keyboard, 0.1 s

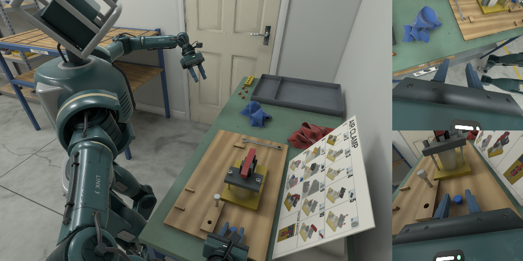R 93 662 390, 36 37 86, 92 1 -39, 36. L 7 494 1102, 40 74 -54, -81 0 -59, 40. Base. Camera 1542, -2 60 80, 100 3 0

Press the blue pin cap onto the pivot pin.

R> x36
